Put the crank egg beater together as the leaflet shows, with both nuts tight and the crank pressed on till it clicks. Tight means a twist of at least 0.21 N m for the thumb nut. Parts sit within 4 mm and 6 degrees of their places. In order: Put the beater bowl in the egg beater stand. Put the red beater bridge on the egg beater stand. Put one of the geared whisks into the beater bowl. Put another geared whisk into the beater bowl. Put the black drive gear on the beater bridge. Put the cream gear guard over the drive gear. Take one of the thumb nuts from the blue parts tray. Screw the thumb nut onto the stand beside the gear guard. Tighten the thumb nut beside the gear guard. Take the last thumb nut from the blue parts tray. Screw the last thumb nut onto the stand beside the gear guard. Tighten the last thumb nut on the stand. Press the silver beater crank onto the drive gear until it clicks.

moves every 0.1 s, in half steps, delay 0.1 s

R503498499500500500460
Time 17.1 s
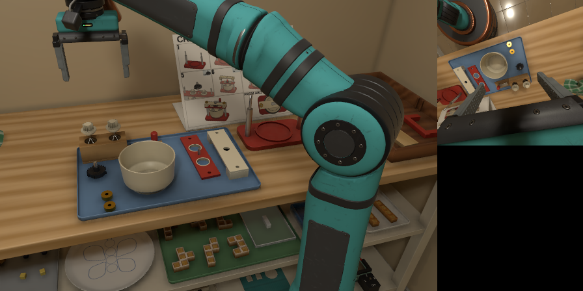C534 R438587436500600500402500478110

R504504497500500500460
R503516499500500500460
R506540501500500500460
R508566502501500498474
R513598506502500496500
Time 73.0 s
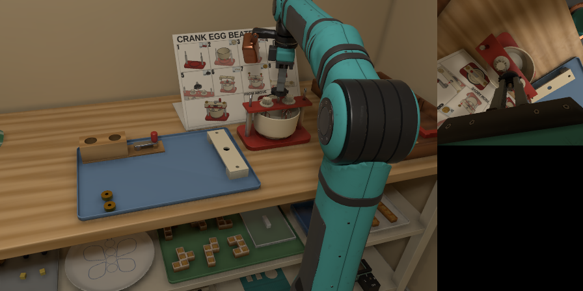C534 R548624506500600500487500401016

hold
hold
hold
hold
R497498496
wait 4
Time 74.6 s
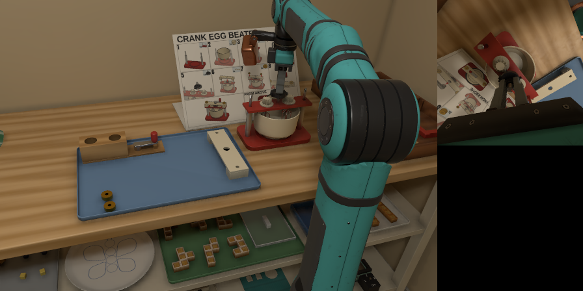C534 R548627506500600500487500401016

R499512497
R499512497
R499512497
R501514498
R501514498
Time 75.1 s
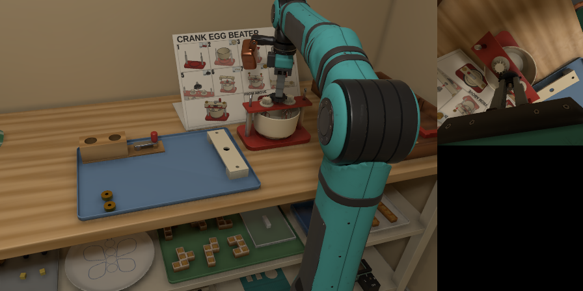C534 R548630506500600500487500401016

R501514498
R499512497
R499512497
R499498497
hold
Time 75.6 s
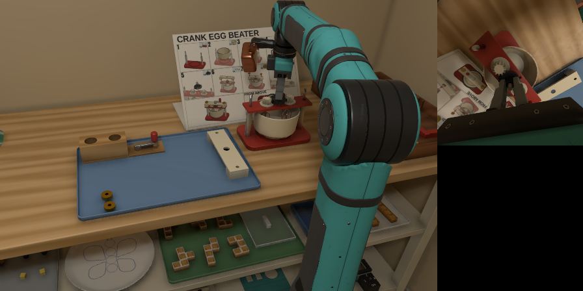C534 R548631506500600500487500401016

hold
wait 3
R501498498500500500510
hold
hold
hold
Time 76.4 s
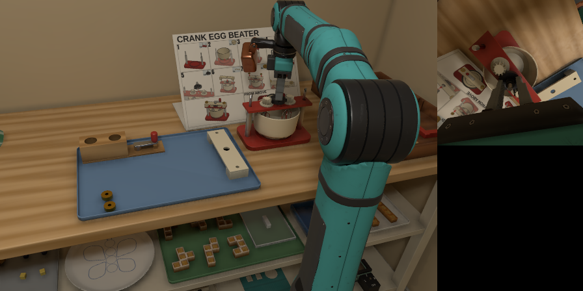C534 R548631506500600500487500401026

R499496497
R499486497
R499476497
R499462497
R496454496
R487452487500508500500
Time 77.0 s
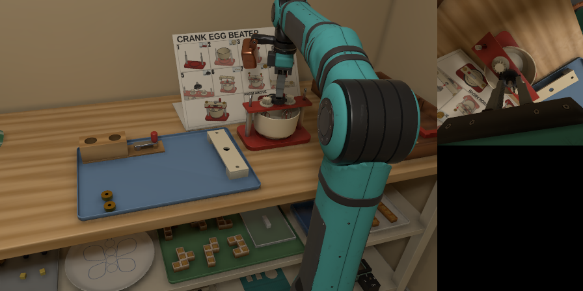C534 R548625505500600500487500401026

R471454474500518500500
R444466452500538500500
R420478433500558500540
R397500415500578500540
R385524404502594501540
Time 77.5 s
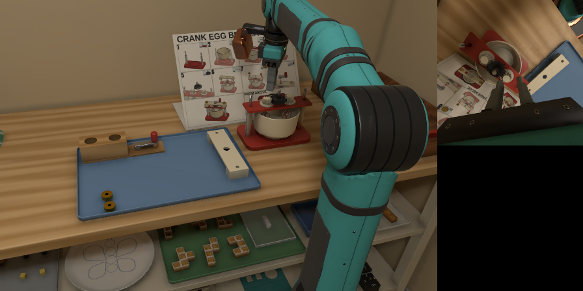C534 R536621496501600500459500409049

R383550403502602501521
R389572406501602503500
R406590419501592503500
R423602434499576502500
R447606453499554502500
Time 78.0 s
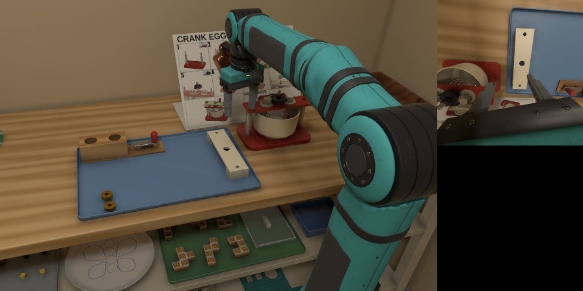C534 R514637478501600500409501458070

R465602471499534502500
R483584485
R493566492502508501500
R500544496
R502528496
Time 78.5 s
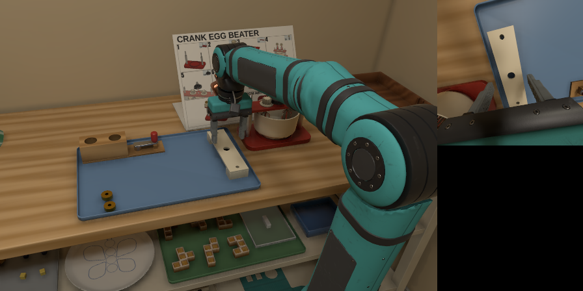C534 R510652475500600500405500468070

R501512498
hold
hold
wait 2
R499510497
R496522498
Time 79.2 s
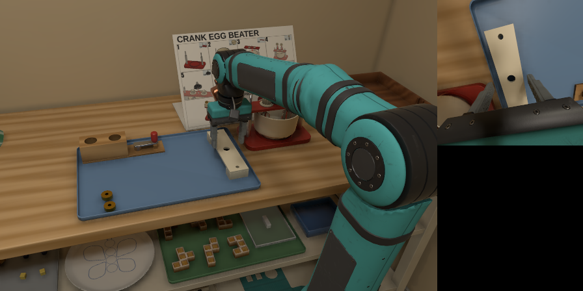C534 R510654475500600501405500468070

R495530497
R495528497
R497520496
R499512497
R501506498
